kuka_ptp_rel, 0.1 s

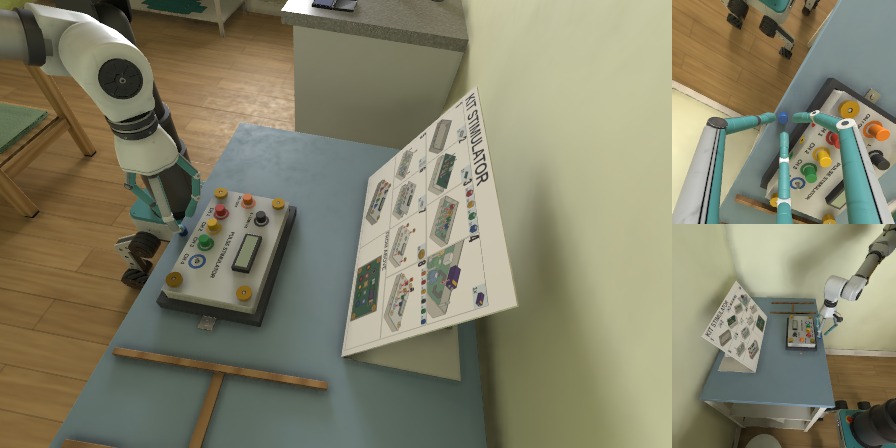R joints 78 92 -113 139 62 -67 54, 310 -393 44, 0 0 -100, 100 -1 0, 29, tips 0 -21 199, 18 11 200, -17 10 199. Torso joints 415. Base. Camera 627 -747 557, -4 62 -78, 98 16 8

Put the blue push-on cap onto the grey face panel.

GRIP(28.1)
